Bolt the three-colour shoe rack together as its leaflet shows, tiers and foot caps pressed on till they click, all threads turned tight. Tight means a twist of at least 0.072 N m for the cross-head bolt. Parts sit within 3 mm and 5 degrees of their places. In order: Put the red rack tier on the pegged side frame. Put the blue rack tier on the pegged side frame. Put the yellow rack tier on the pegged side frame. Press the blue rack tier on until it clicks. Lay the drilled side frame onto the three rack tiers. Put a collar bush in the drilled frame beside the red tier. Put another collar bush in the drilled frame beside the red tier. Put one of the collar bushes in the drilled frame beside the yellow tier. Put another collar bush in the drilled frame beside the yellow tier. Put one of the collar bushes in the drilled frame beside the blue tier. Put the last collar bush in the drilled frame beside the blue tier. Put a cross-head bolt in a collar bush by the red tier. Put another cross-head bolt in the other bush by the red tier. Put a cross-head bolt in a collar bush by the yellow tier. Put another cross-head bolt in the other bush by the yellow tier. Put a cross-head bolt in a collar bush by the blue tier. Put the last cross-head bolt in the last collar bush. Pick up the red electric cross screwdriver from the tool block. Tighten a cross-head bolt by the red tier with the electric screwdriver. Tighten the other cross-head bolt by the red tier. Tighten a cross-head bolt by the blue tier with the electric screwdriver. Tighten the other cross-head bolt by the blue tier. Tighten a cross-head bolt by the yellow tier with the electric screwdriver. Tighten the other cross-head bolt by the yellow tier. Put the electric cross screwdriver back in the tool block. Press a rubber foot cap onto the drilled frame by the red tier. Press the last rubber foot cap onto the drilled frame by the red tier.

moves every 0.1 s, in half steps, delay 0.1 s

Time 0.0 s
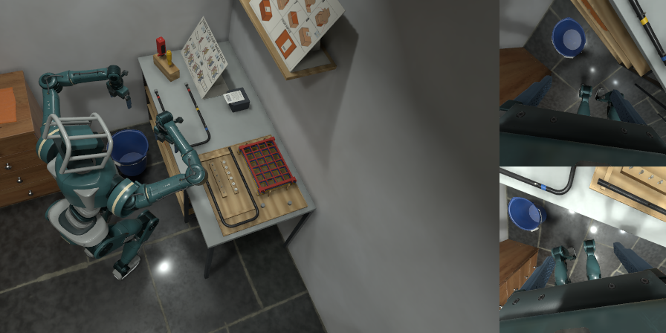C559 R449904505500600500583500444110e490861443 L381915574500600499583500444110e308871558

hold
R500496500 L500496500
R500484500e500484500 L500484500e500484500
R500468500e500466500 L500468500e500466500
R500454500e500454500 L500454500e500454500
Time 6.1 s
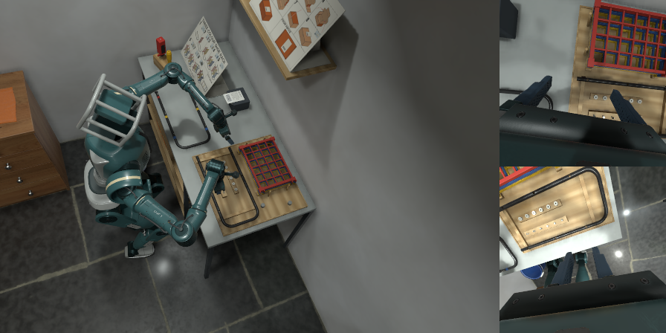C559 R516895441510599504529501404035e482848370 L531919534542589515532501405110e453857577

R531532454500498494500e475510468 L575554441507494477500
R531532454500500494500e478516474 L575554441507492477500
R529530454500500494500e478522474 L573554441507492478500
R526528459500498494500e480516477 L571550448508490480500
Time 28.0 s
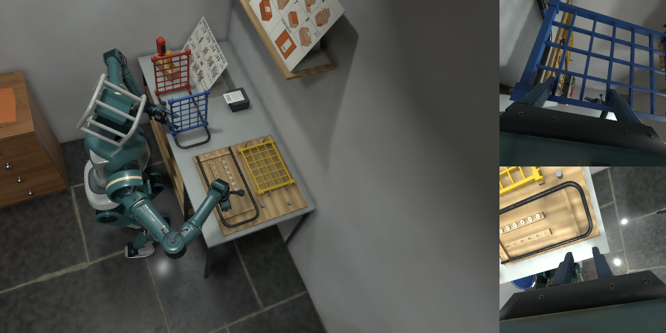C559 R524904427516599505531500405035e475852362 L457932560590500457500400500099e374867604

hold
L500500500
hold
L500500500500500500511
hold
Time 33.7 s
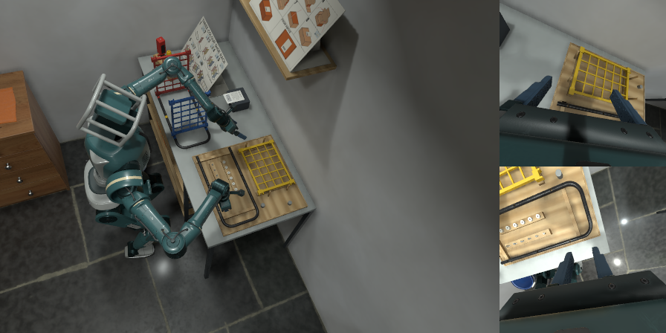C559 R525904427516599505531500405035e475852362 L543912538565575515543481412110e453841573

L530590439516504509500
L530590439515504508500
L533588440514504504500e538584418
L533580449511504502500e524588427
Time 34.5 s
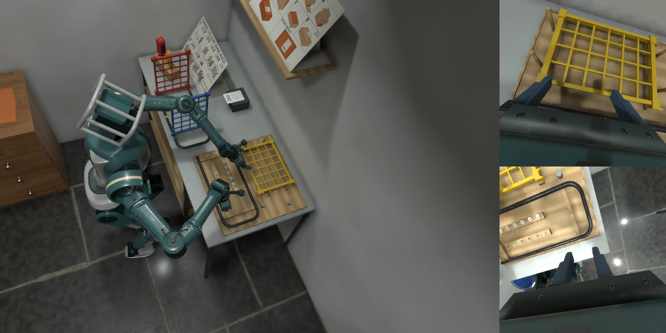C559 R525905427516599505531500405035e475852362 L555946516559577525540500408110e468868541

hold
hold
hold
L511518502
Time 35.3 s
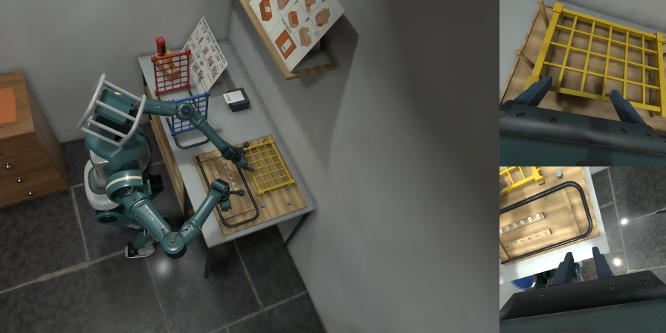C559 R525904427516599505531500405035e475853362 L560953518559577525540500408110e468878534

L517522507
L510512505
hold
hold
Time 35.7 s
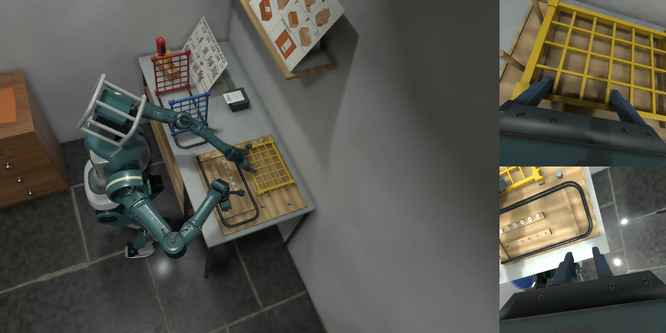C559 R525904427516599505531500405035e475853362 L563957519559577525540500408110e466883529

L500500500500500500460
L500500500500500500460
L500500500500500500460
L500500500500500500460
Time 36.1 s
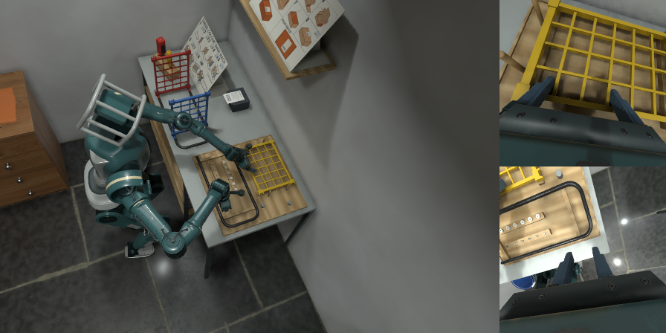C559 R524904427516599505531500405035e475853362 L563957519559577525540500408099e466883529

L500496500500500500490
L500478500500500500490
L500452500500500500490
L501434502
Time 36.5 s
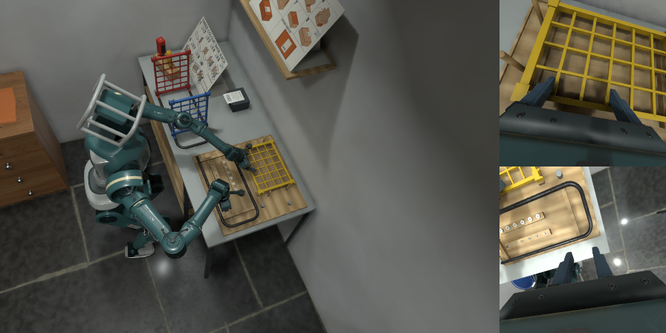C559 R525905427516599505531500405035e475853362 L563955519558577525540500408099e467882530

L498426501499500498500e509436539
L495412504501498496500e507422540
L491396510504496494500
L485390518506494492500
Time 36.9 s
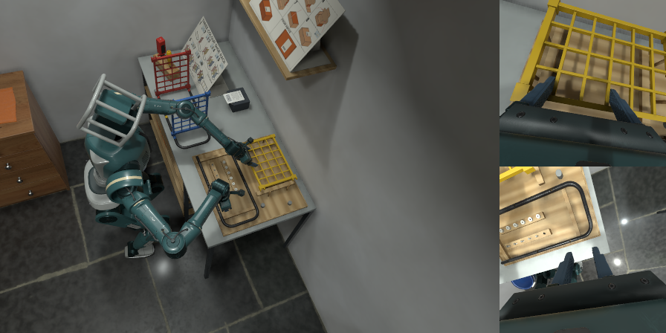C559 R525904427516599505531500405035e475853362 L562937519559576526540500409099e469864541

L481390525507492489500
L478392535504490488500e483420548
L474396542504490486500e476424553
L469400553501490483500e468428561
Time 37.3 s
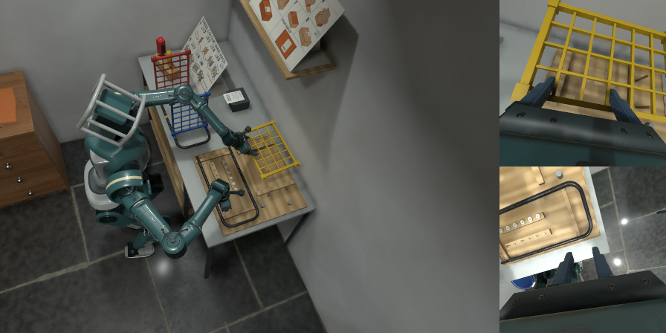C559 R525904428516599505531500405035e475852362 L559917524563571532545501411099e467852548

L467408558498492482500e460438568
L464414567494492481500e450444576
L460422570489492479500e441454581
L456428576485494475500e431464589
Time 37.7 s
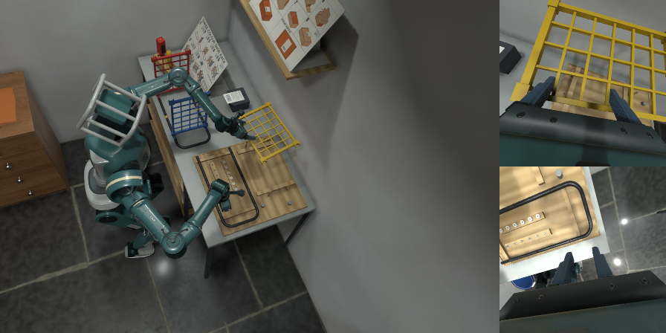C559 R525905427516599505531500405035e475852362 L552898536569563535550494413099e459838562

L452434577483496476500e421476592
L448440577479498475500e411488593
L443446576477498476500e402502590
L439452576477500476500e394514587
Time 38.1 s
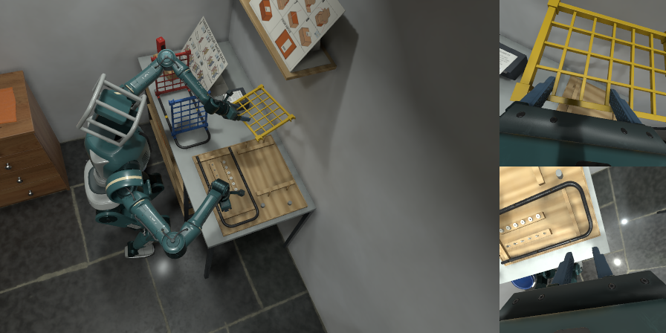C559 R525904427516599506531500405035e475852362 L542884552578555530550475417099e442832581

L436454574479502475500e387524578
L432458574480502477500e382534569
L428462573482502479500e380542557
L428464573484502478500e376548546
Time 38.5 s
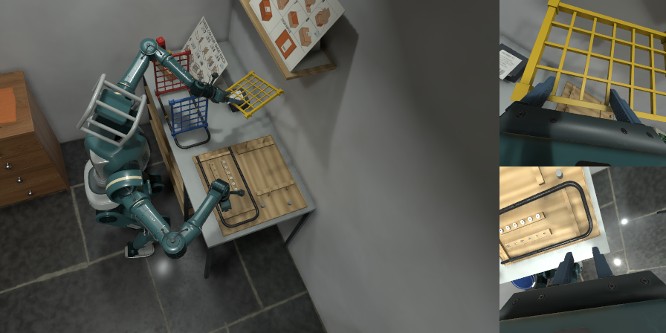C559 R525904427516599506531500405035e475852362 L527873570588544520542452423099e412839601

L426472574487502479500
L424478574489500480500
L421482573494500481500
L419490572494500481500
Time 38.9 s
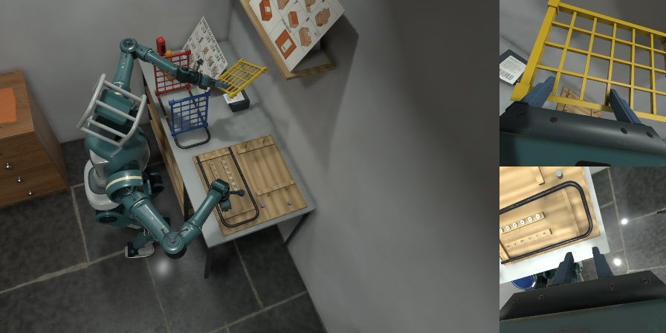C559 R525904428516599506531500405035e475853362 L511867586594532516533440427099e386853606

L416500571495500480500
L415512567495500480500
L413522561495498480500e397578457
L413534555495496480500e402570447
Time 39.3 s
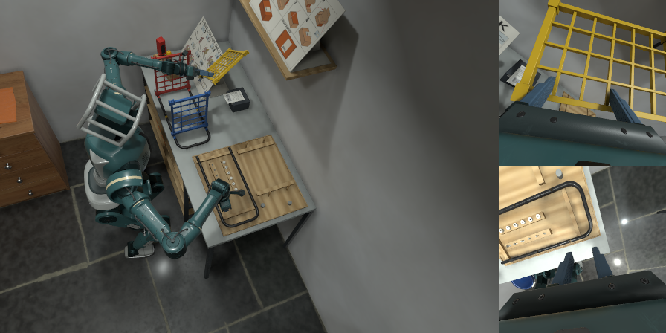C559 R525904428516599506531500405035e475852362 L493868600597519514523433429099e362870600

L414546544496496482500e408554440
L413558531494498489500e412526439
L415562516494498496500e419494443
L416568501492502501500
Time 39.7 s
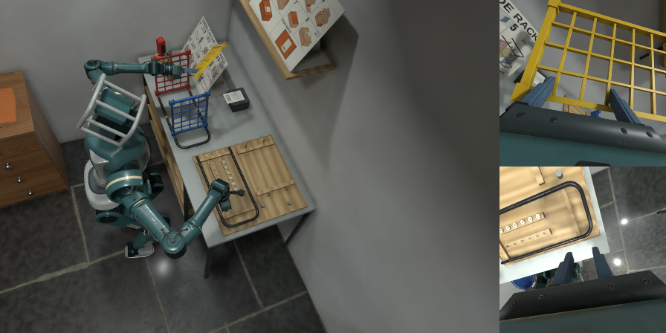C559 R524905428516599505531500405035e475852362 L474879609598509516517429432099e343876587

L420572487487508506500
L427574476482514508500
L436572467475518508500
L450566464471522508500
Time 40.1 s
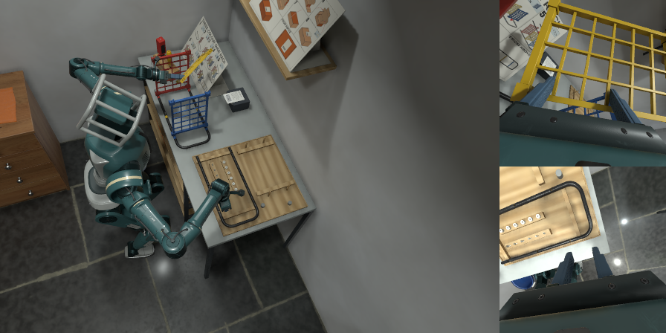C559 R524904427516599505531500405035e475852362 L458894605599514508515423438099e335858581

L461556467468522506500
L470550472465522503500
L473546477465520501500
L475542483466520499500
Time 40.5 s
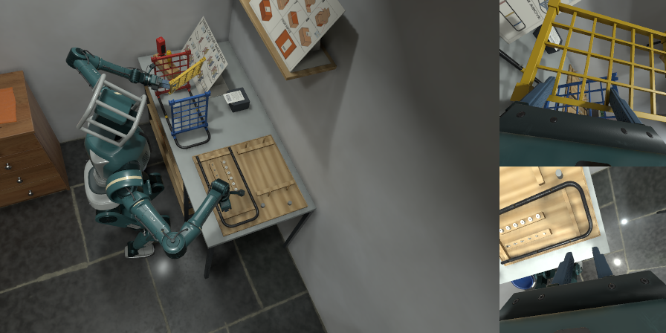C559 R525904427516599505531500405035e475852362 L449905599598516489510411456099e340849586

L477538489465518497500
L478538491465518497500
L480540492467518496500e536524530
L481542494469518496500
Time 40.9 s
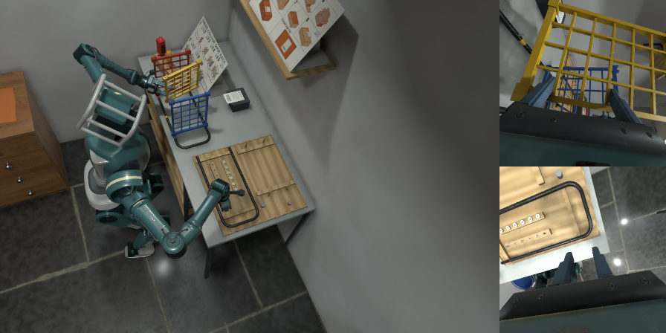C559 R524904428516599505531500405035e475853362 L444914597596510473504402479099e348851592

L482542496470518498500
L487542498476514498500
L494538500485510499500
L497522499493504498500
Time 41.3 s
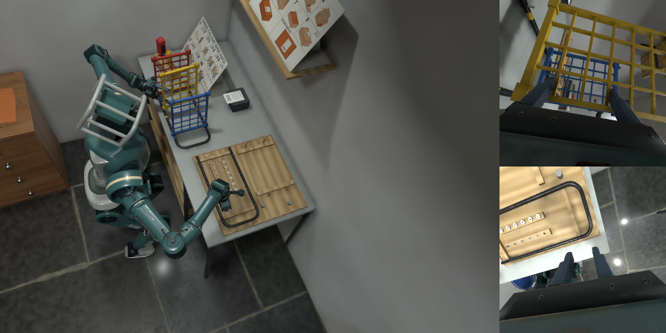C559 R525904428516599505531500405035e475853362 L441922596592502462501400497099e356856597

hold
L500500500
hold
L502502499
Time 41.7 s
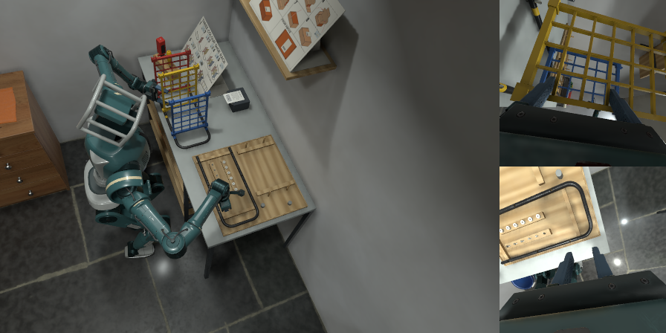C559 R524904427516599505531500405035e475853362 L440925596592500460500400500099e359858599

L504514501502504499500
L507526502502508499500e537514517
L507530502e539514516
L503526501e529514511
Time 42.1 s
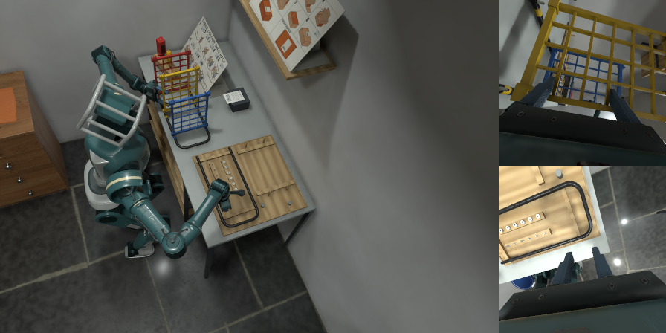C559 R524904427516599505531500405035e475852362 L441927596590500457500400499099e363860601

L500522500e520512508
L497526499503500501500e520512508
L499528498e517508507
hold
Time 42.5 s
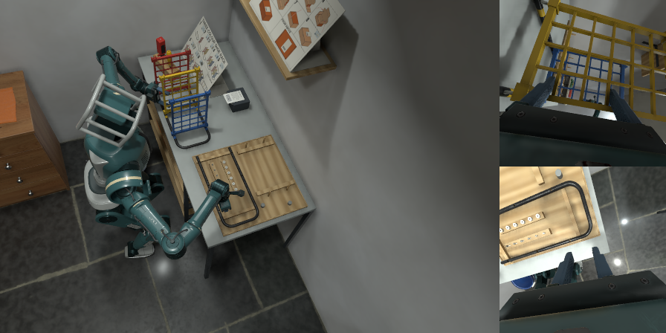C559 R524904427516598506531500405035e475852362 L442929596590499457499400501099e367861602

hold
hold
hold
L494510500
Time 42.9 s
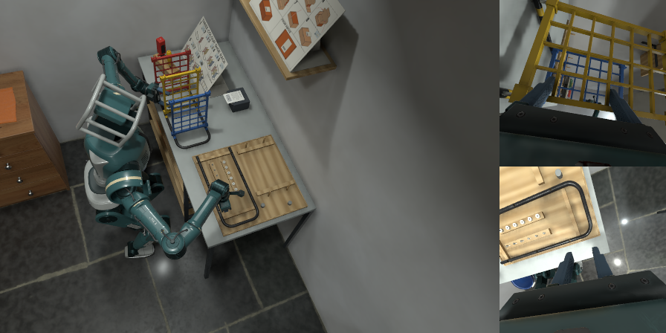C559 R524905427516598506531500405035e475852362 L442929596590498457498400501099e368862603

L494492500
L494476500
L498464501
L500476500
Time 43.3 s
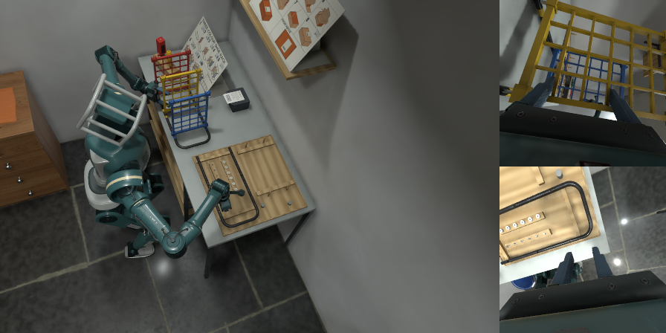C559 R525904428516599505531500405035e475852362 L442928596590501457500400499099e364859601

hold
L500498500
hold
hold
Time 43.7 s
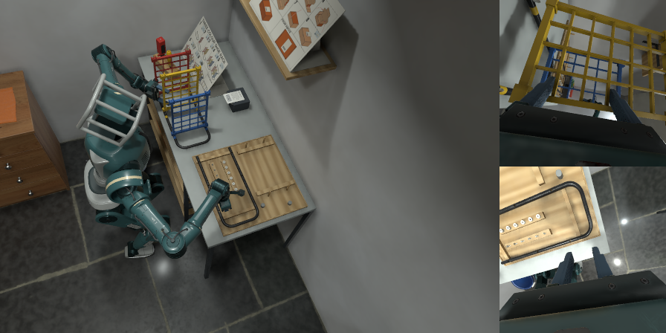C559 R525904427516599505531500405035e475852362 L442924596590501457500400499099e362857600

L502514499499500496500
L502528499498500494500
L502532499
L502526499
